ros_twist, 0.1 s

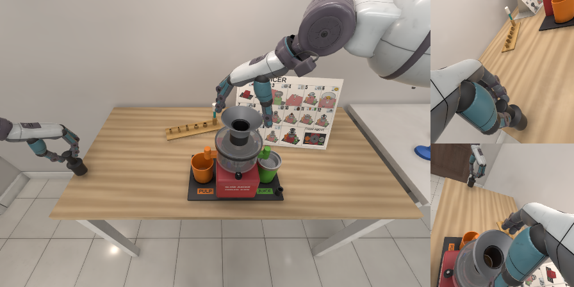R 604 -77 322, -2 1 -100, 50 87 0, 119, tips 22 -14 152, 34 129 153, 9 130 154. L 614 529 127, 0 0 -100, -76 65 0, 17, tips 21 -39 153, 34 -77 154, 9 -76 154. Base. Head 0 48. Camera 204 0 641, 67 0 -74, 0 -100 0

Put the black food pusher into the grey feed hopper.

right_twist: {linear: {x: -0.011, y: -0.045, z: 0.091}, angular: {x: -0.08, y: 0.09, z: -0.08}}
right_gripper: {position: 0.119}
right_thumb: {thumb_x: 0.000, thumb_y: 0.000, thumb_z: 0.000}
right_index: {index_x: 0.000, index_y: 0.000, index_z: 0.000}
right_middle: {middle_x: 0.000, middle_y: 0.000, middle_z: 0.000}
left_twist: {linear: {x: 0.004, y: -0.085, z: 0.158}, angular: {x: 0.09, y: -0.01, z: -0.09}}
left_gripper: {position: 0.002}
left_thumb: {thumb_x: 0.000, thumb_y: 0.000, thumb_z: 0.000}
left_index: {index_x: 0.000, index_y: 0.000, index_z: 0.000}
left_middle: {middle_x: 0.000, middle_y: 0.000, middle_z: 0.000}
cmd_vel: {linear: {x: 0.000, y: 0.000}, angular: {z: 0.00}}
head: {pan: 0.00, tilt: 0.00}
